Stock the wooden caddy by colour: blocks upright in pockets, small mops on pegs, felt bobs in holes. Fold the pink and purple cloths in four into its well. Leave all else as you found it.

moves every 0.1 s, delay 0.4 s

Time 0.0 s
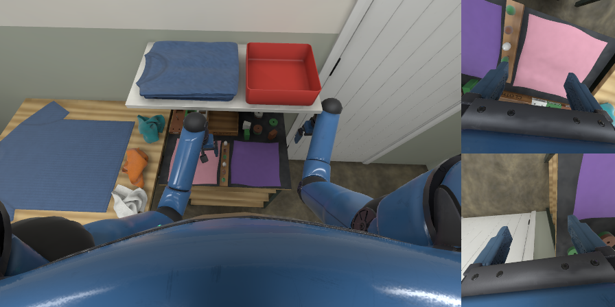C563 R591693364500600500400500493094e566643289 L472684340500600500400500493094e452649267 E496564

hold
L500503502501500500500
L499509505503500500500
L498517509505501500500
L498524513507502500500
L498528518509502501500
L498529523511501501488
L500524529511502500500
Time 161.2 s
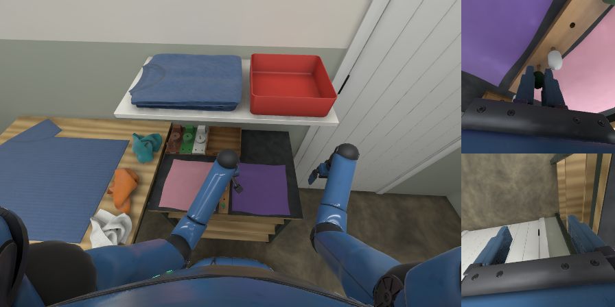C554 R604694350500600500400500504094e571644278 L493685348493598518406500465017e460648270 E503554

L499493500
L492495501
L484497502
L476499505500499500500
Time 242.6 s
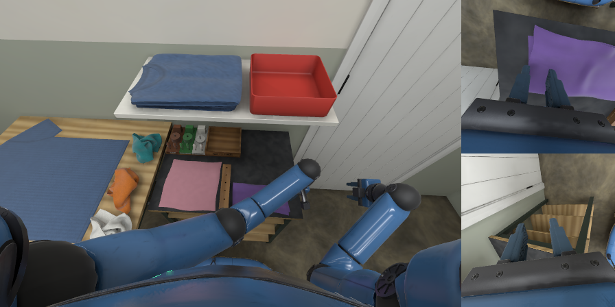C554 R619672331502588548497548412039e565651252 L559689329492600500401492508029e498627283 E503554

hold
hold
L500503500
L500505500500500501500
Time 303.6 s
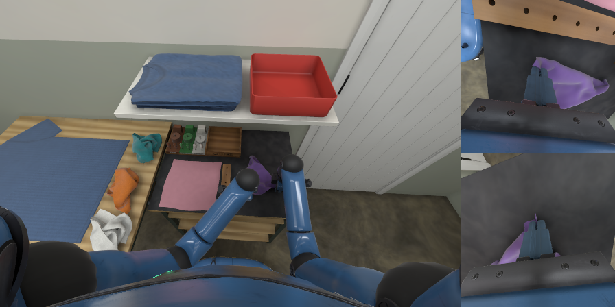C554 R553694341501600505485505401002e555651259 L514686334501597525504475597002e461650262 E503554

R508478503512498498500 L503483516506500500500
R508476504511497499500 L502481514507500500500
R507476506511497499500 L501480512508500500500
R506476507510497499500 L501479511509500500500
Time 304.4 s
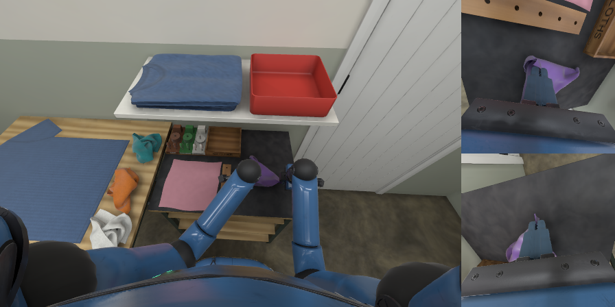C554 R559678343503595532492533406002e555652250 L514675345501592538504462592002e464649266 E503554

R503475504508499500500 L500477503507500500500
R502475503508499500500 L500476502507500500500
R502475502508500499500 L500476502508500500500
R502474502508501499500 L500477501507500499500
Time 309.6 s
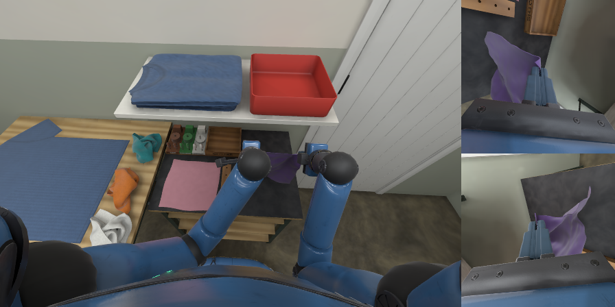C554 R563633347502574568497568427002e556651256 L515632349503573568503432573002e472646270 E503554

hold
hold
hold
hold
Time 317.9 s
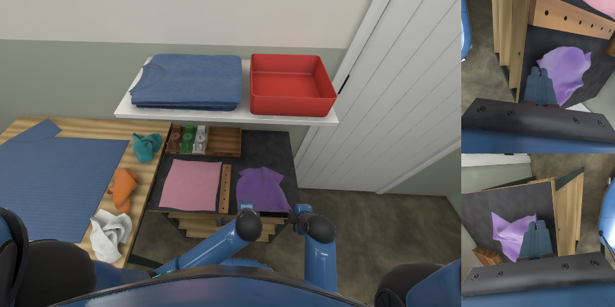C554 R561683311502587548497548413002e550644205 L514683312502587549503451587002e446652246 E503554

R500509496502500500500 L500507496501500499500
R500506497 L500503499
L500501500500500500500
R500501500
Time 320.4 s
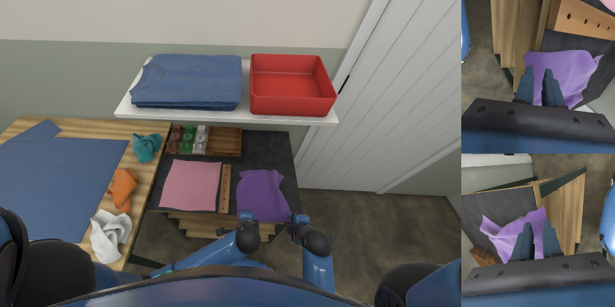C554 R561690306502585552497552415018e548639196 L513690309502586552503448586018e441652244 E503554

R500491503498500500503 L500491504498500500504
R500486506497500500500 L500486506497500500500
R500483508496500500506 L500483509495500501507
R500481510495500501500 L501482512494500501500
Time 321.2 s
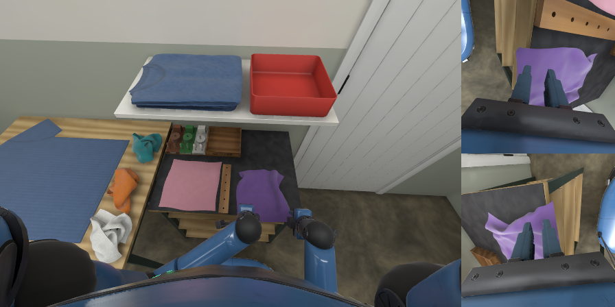C554 R561683308503588548495548412023e547641201 L514683312503589546505454589025e443652247 E503554

R500496524492504501500 L501497525492497500503
R500498525493504501500 L501498525493497500500
R500498525493504501503 L501498524494497500504
R500498524493504501500 L501498524493496500500
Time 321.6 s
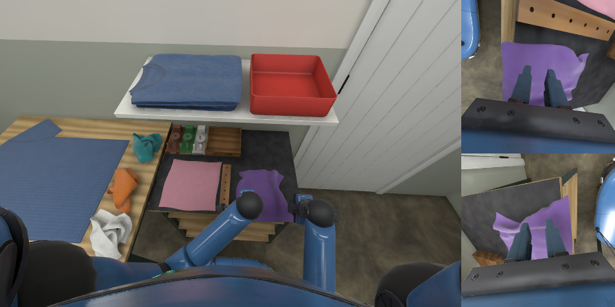C554 R561676316503592539492539408026e550648216 L514677321502593536503464593025e452651254 E503554

R500498524493504501500 L502499525493496500500
R500499524492504501500 L502500525493497500500
R500500524492504501500 L501501525493497500500
R500501524493505502500 L501502525494497500500
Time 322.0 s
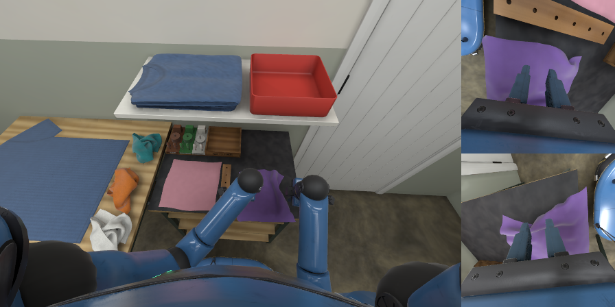C554 R561676327503596528487529405026e554652235 L514677331500597526497474597029e462650261 E503554

R499502524493505502500 L501504524494498500500
R499503524494506502500 L501506523494499499500
R498505524494507502500 L501507524494499499500
R498507524493507502500 L501507524494498499500
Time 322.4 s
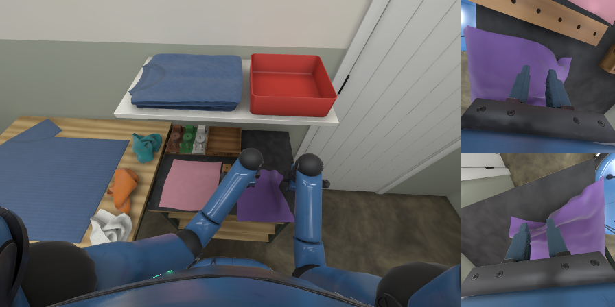C554 R561676338503599517480517403029e555652254 L515678342499599515492485599029e468646273 E503554

R498507523494506502500 L501507524495498499500
R499506521495505502500 L501506521495499499500
R499505518495505502500 L501505518495499500500
R499504514496505501500 L501504515496499500500
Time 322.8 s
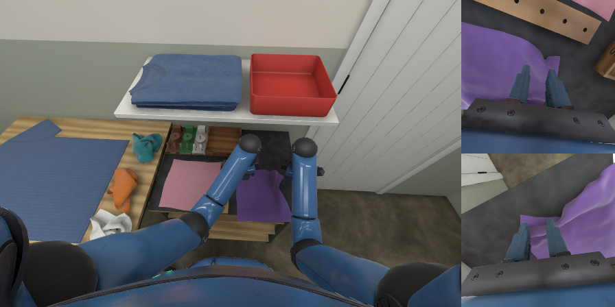C554 R560678349501600506471506405029e556649269 L515680353499600505489495599029e472641284 E503554

R499502510497503501500 L501503510498499499500
R499501505 L500501505
L499499501500500500500
L500499500
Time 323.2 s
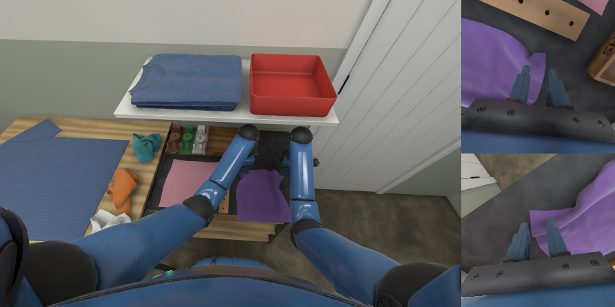C554 R560681358499600497463497407029e557644281 L515683362500600496487503599029e475634294 E503554

hold
hold
R500504501500501500500 L500503500500499500500
R499508501500502500500 L500507500500497500500
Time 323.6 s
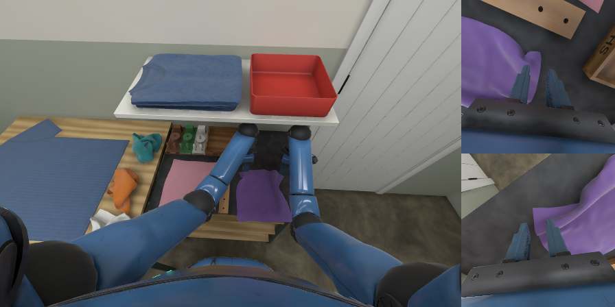C554 R559682360498600495461495408029e557642285 L515684364501600495487505599029e476631297 E503554

R499511501500503500500 L501509499500496500500
R499513501500504500500 L501510499500495500500
R499513501500504500500 L500511499500495500500
R499513501500504500500 L500511500500495500500
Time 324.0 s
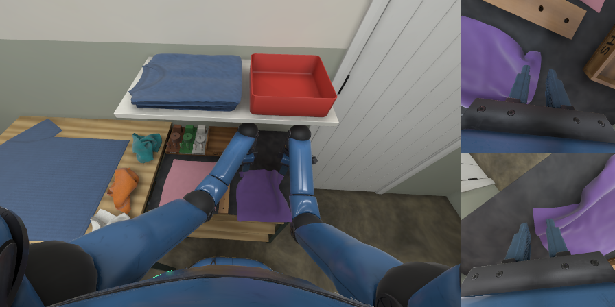C554 R559683360498600495460495408029e557642285 L516685364500600495486505599029e476631298 E503554

R499513501500503500500 L500511500500495500500
R499514501500503500500 L501510500500496499500
R499512501500503500500 L501509499500496500500
R499509501500503500500 L501508500500497500500
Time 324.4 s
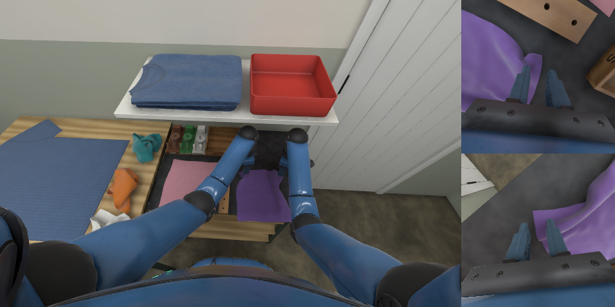C554 R559689360498600495455495411029e557642284 L516690364501600495478505598029e476632297 E503554

R500505501 L500505500500498500500
R500503500 L500503500
R500502500 L500502500
R500502500 L500502500
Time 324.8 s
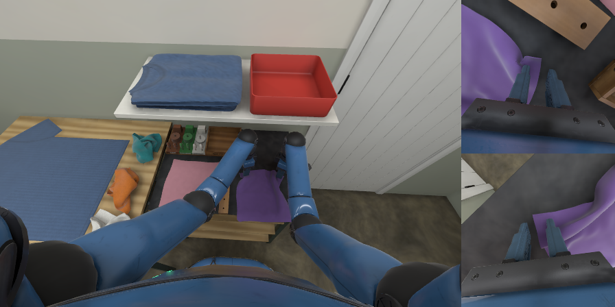C554 R558695361497600495451494413029e557642284 L516695364501600495472505596029e476631298 E503554

R500502500 L500502500
R500502500 L500502499
hold
hold
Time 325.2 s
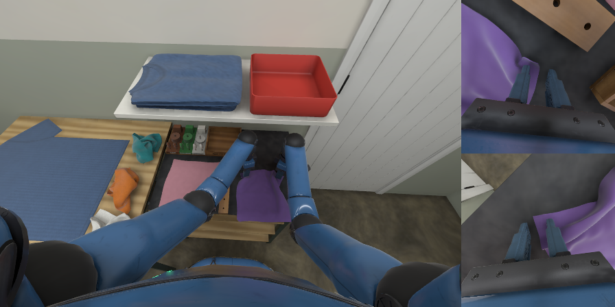C554 R558696361497600495450494413029e557642284 L516696364501600495471505595029e476631298 E503554

L500501500
hold
hold
R500501500500500500497 L500501500500500500497
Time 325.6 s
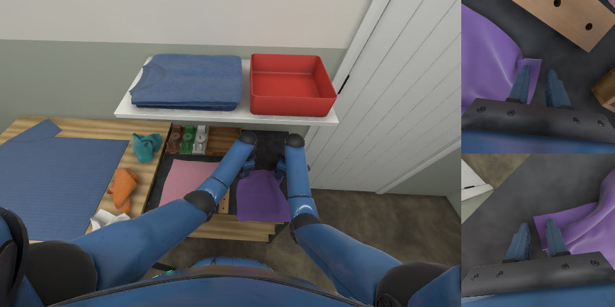C554 R558696361497600495450495413029e557642284 L516696364501600495471505596029e476631298 E503554

R500501499
R500501499500500500493 L500501499500500500493
R499501498 L500501498
R499501498500500500496 L501501497499500500491
R499501498
R499501498500500500496 L500500498500500500496
R498501497 L501500497
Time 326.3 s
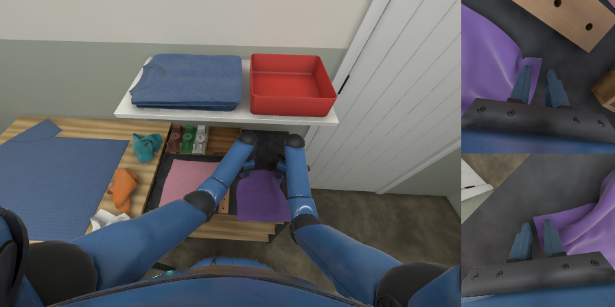C554 R558696361497600496450495413023e557643284 L516696364501600495471505596022e476632297 E503554

L501501498
R499501498 L501501498
R499501498
R499501498 L500501498
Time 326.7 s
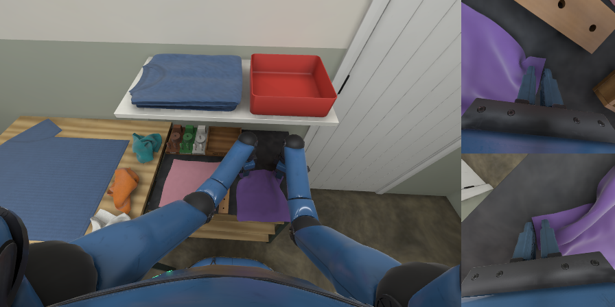C554 R558696360497600496450495413014e557643283 L516696363501600495471505595014e476632297 E503554

hold
hold
L500500499
R500499499 L500499499
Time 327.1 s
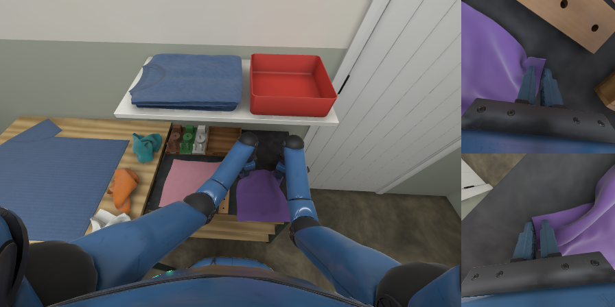C554 R558696360498600496450495413014e556643282 L517696362501600495471505595013e476632296 E503554

R500498499501500500500 L500498499501501500500
R500497500 L500497500502500500500
R500496500501500499505 L500496500502500501506
R499497499501500499500 L501497500
R499499498501500500510 L501499499500500500511
R499500498500500500500 L500499498
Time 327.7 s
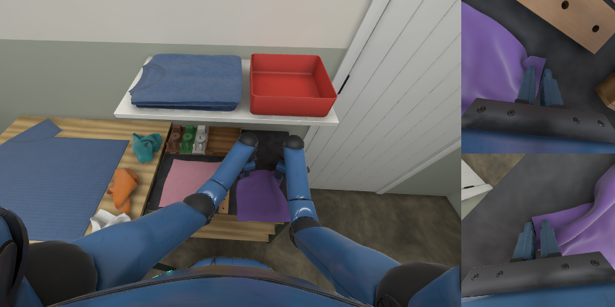C554 R557696359498600497450496413015e556644282 L517696362501600496471504596014e475633295 E503554

R499500498500500500506 L500500498500500500516
L501500498
R499500498 L501500498
R500501499
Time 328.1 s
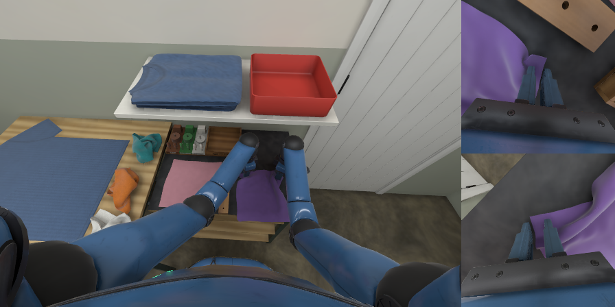C554 R557695359498600498450497413025e556644281 L517695362501600497471503596014e476633295 E503554

R500502499 L500502499
R500502500
R500502500 L499502500
R500502500 L499502500
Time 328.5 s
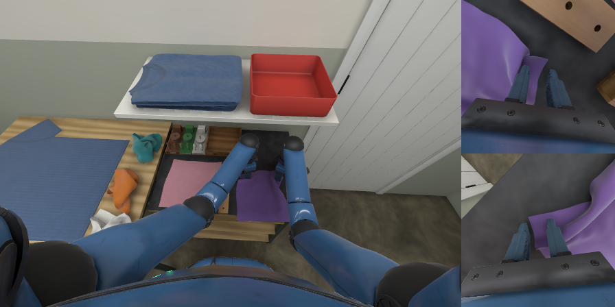C554 R557695358498600498450497413031e556644280 L517695361501600497471503596030e476634294 E503554

R500502500 L500502500
hold
L500501500
hold
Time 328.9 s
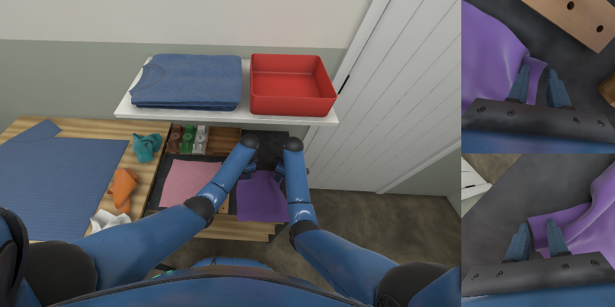C554 R557696358498600498450497413031e556644280 L517696361501600497471503596030e475634294 E503554

hold
R500501500500500500496 L500501500500500500496
R500501499 L500501499
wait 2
R500501500500500500497
R500501500500500500490
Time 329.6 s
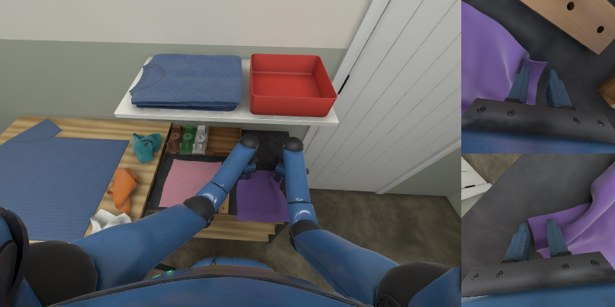C554 R558696358498600498449497414031e555644280 L518696361501600497473503596030e475633295 E503554

R500501500500500500497 L500501500500500500495
R500501500500500499505 L500501499
R499501499 L501501499501500500496
R499501498 L501501498
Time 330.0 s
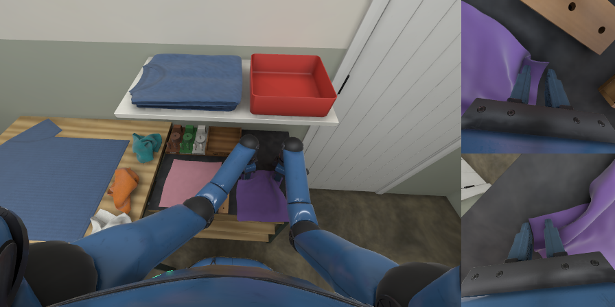C554 R557696358498600497449497414019e555644280 L518696361501600497473503596027e475634295 E503554

R499501498500500500490 L501501498500500500495
R498501498500500501490 L501501498
R498501497500500501490 L501501498
R499501497500500500500 L501501497
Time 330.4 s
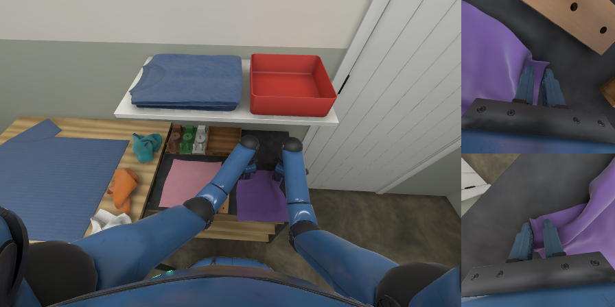C554 R557696357499600497449497414022e555644279 L518696360501600498473503596018e475634295 E503554

hold
hold
hold
hold
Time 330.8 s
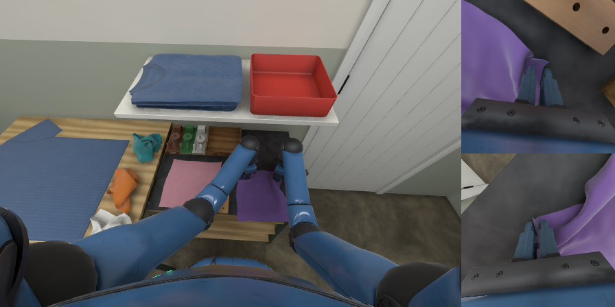C554 R556696357498600497450497413012e556645279 L518696359501600497471503596014e475635293 E503554

R500501500500500500503
hold
hold
R500501500500500500497 L500501499500500500495
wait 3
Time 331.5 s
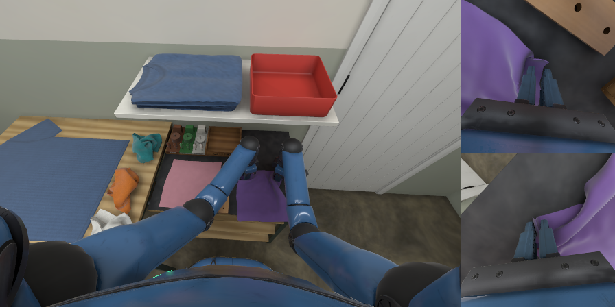C554 R556696357499600498450497413013e556645279 L518696359501600498471503596014e475635293 E503554

R500501499
hold
R500502500500500500495
L500501498
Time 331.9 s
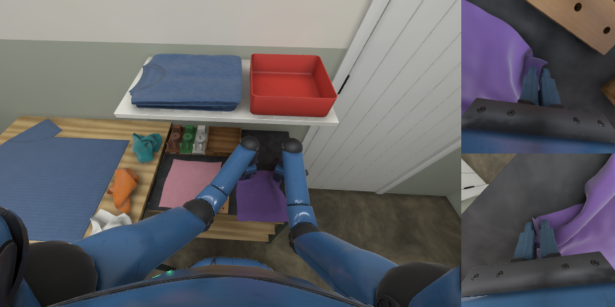C554 R556696356498600497450497413008e556645279 L518696359501600498471502596009e475635292 E503554

hold
hold
hold
hold
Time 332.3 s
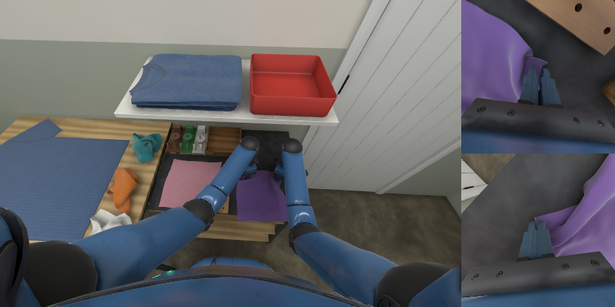C554 R557696356498600497448497414003e555645278 L519696359501600498473502596009e475635293 E503554

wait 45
R499501499 L501502499
hold
L500501498
hold
hold
hold
hold
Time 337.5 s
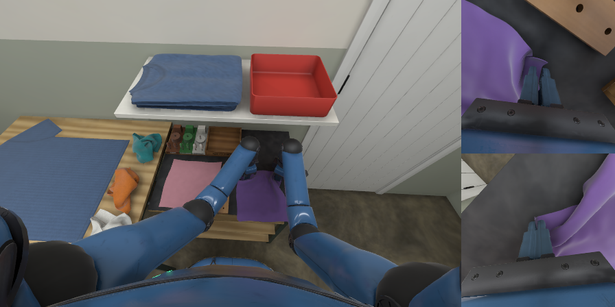C554 R556696356499600498448497414003e555645278 L519696359501600498473502596009e475635293 E503554

R500500499 L501500499
R500499499 L501499499
R500498500 L500498499499500500495
R500497500 L500497499
R500497500 L500497500500500500500
R500497500 L500498500
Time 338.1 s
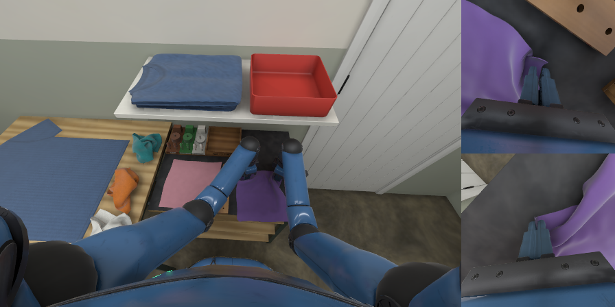C554 R556696356499600497450497413003e555645278 L518696358501600498471502596008e475636292 E503554

L500498500
R500498500 L500498500
R499498500 L500498501
R499497500 L500498501
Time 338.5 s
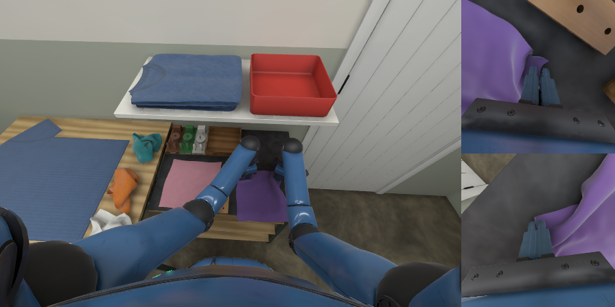C554 R556695356498600497450497413003e555645278 L518695358501600497471503596005e475635292 E503554

R500497500 L500497500
hold
R500498500 L500498499
hold
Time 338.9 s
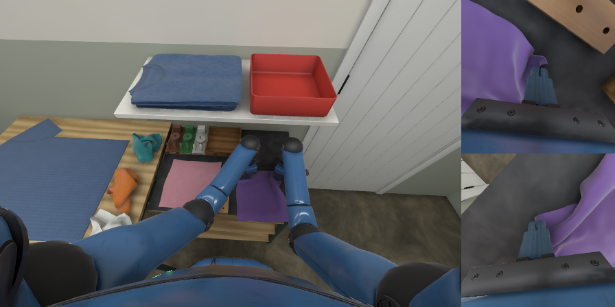C554 R555694356498600497450497413003e555645278 L518694358501600497471503596002e475635292 E503554

hold
hold
R501498501501497500500 L499498502501502500500
R503496503501495500500 L499496503501504500500
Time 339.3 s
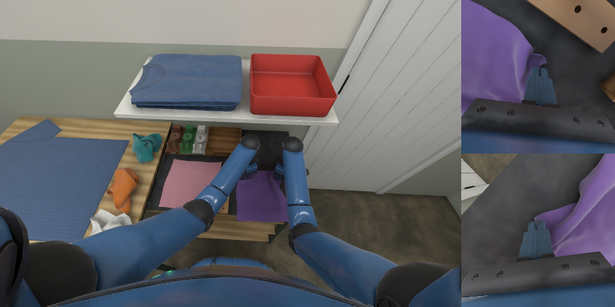C554 R555694356498600497450497413003e555645278 L518693358501600497471503596002e475635292 E503554

R504495504501492499500 L499494505501506500500
R505494506502489499500 L498493507502508500500
R506493507502488499500 L498492508503509500500
R507492508502487499500 L498491508503510501500
R507492508502486500500 L498490509503511501500
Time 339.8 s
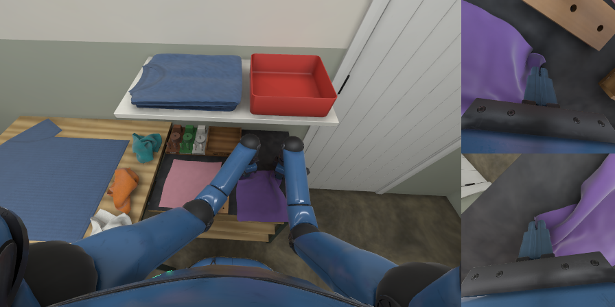C554 R556693357499600498453498412003e556645278 L518693359501600498474502597002e475635292 E503554

R507491508502486500500 L498490509502511500500
R507491508503486499500 L498491509502510500500
R506491509503487499500 L498491509503508500500
R505491509503490499500 L499491510504505500500
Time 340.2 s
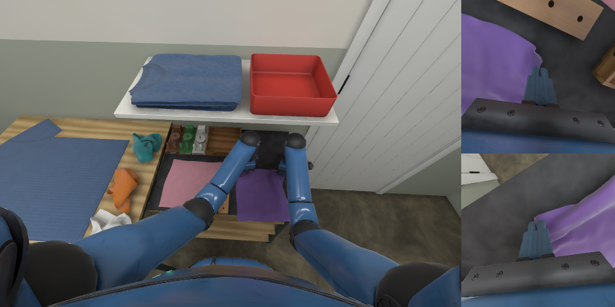C554 R559690360500600501470501405003e556644280 L517689362500600502487498599002e475635293 E503554

R505491510504494499500 L500491510505502500500
R504491510505498499500 L500491510506500500500
R503491511506500500500 L500491510506500500500
R503491511506500500500 L500491510506500500500
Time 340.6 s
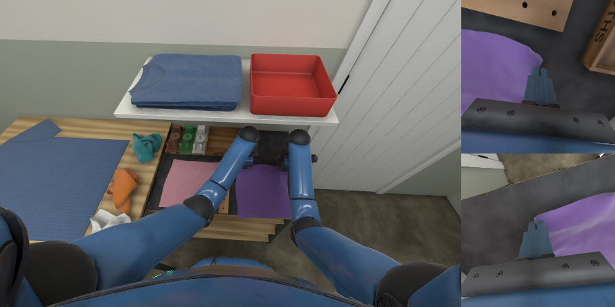C554 R561686363500600505491505401003e557643282 L516685366500600505502495600002e475634294 E503554

R503490510506500500500 L500490510506500500500
R502489509507500500500 L500489507507500500500
R502488506508500499500 L500488503508500500500
R501487501508500499500 L499489499508500500500
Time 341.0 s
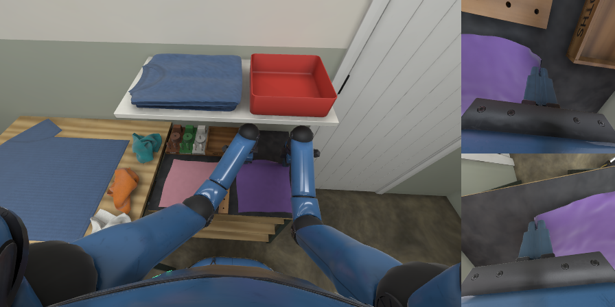C554 R563682368501599512496512401003e558643284 L516681371500599513504487599002e475634295 E503554

R500487497508500499500 L499489496507500499500
R500489495508500500500 L499489495507500499500
R500489495508500500500 L499489495507500500500
R500489494507500499500 L500490493507500500500
